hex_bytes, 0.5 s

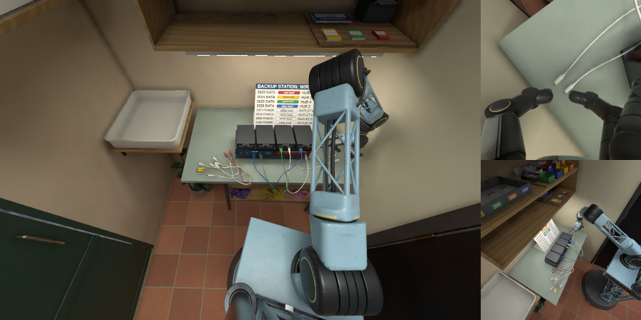R 599 807 582, 0 100 -1, -84 0 55, 26, tips 0 -26 158, 30 125 157, 0 24 160, -30 125 157. Base. Camera 896, 0 83 55, 100 0 0

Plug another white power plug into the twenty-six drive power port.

7FD80894E800800800D44800800800800800800800800800800800800800800800
